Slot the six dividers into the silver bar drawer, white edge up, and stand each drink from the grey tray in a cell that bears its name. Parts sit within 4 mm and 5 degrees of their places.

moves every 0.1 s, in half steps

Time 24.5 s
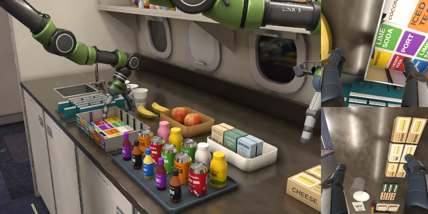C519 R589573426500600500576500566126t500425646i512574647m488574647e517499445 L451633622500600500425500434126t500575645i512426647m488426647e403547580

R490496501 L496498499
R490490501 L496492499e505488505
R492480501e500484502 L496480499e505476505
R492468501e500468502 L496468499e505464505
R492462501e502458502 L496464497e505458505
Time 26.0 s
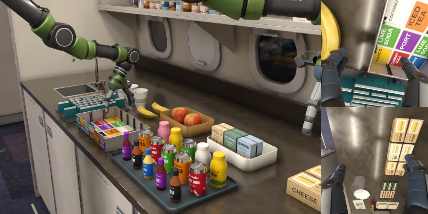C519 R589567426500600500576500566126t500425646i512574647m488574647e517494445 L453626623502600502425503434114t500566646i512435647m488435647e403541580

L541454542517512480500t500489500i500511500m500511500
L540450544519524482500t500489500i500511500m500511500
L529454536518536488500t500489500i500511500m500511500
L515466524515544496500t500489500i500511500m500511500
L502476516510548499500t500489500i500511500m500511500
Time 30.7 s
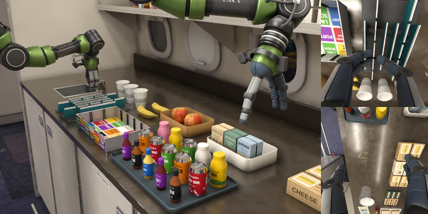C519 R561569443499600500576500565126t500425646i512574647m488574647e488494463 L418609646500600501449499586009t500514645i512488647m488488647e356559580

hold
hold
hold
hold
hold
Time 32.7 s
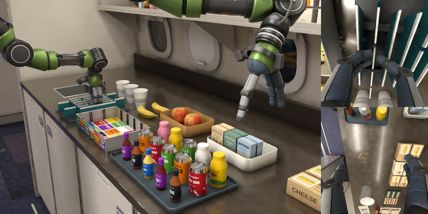C519 R559568444500600500576500565126t500425646i512574647m488574647e487494463 L420629648500600500447500585009t500514645i512488647m488488647e361556583

hold
hold
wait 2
L496498499
L494496499
hold
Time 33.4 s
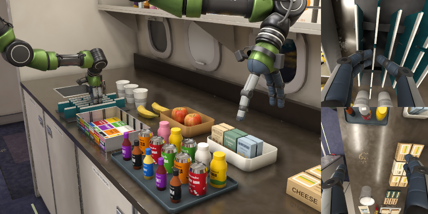C519 R559568444500600500576500565126t500425646i512574647m488574647e487494463 L420630648500600500447500585009t500514645i512488647m488488647e360557583

hold
hold
hold
hold
Lt500495500i500505500m500505500
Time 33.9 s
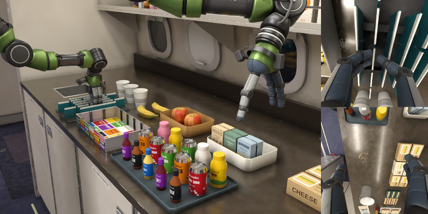C519 R559568444500600500576500565126t500425646i512574647m488574647e487494463 L420629648500600500447500585009t500514645i512488647m488488647e360557583

hold
Lt500495500i500506500m500506500
Lt500495500i500506500m500506500
L496492499t500490495i500508496m500508496
L496480499t500480488i500516491m500516491
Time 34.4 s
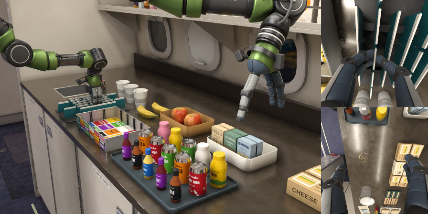C519 R559568444500600500576500565126t500425646i512574647m488574647e487494463 L420629648500600500447500585000t500509646i512493648m488493648e360557583

L496458501t500472480i500522486m500522486
L496432501t500474483i500522488m500522488
L501416496498504500500m500522488
L506418483498510500500
L516434468498522498500i500523488
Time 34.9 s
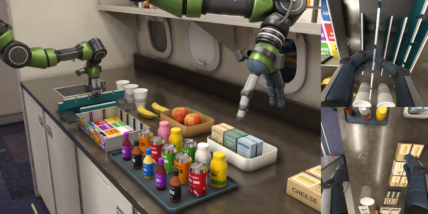C519 R559567444500600500576500565126t500425646i512574647m488574647e487494463 L420617647500600500449500586000t500506644i512493646m488493646e359558581

L525454453498534498500
L532468446496544497500
L534480442496548499500
L534488440496550499500
L535494438496550499500
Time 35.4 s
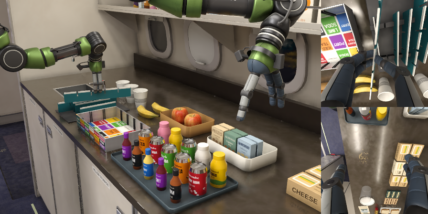C519 R559568444500600500576500565126t500425646i512574647m488574647e487494463 L427611637500600498474502597000t500506644i512493646m488493646e357560576

L536496440496552497500
L537498438496552497500
L534498440496550497500
L535498438496550499500
L534498440496550499500
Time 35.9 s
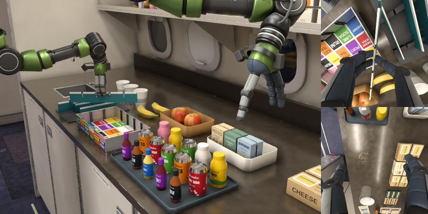C519 R559568444500600500576500565126t500425646i512574647m488574647e487494463 L434610624500600495510505599000t500506644i512493646m488493646e355562571

L537498438496552499500
L537498438496552499500
L537498438496550499500
L536498440496550499500t500476485i500523487m500523487
L534500440496550501500
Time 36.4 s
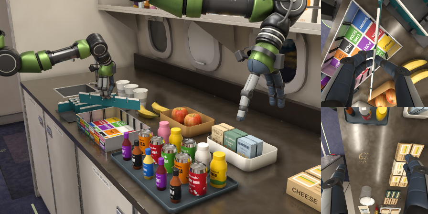C519 R559568444500600500576500565126t500425646i512574647m488574647e487494464 L442610612497600493544507590000t500506644i512493646m488493646e355562568

L536500440498552502500
L537502438498552502500
L537504438498550500500
L534508440496548499500
L530510445496544501500
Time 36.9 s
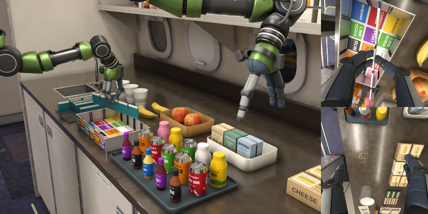C519 R559568444500600500576500565126t500425646i512574647m488574647e487494464 L450611600493600494572509569000t500506644i512493646m488493646e358561566

L524512455498538502500
L517512466498528502500
L511512479498518500500
L506510489
hold
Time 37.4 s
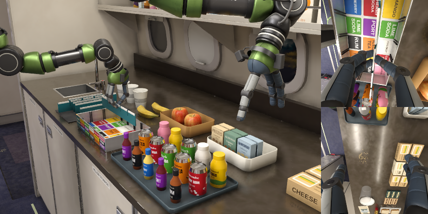C519 R559568444500600500576500565126t500425646i512574647m488574647e487494464 L454614593491599494584511553000t500506644i512493646m488493646e360561565

hold
Lt500476486i500524487
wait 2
L496502499499502504500
L498506500497504508500
L498506500
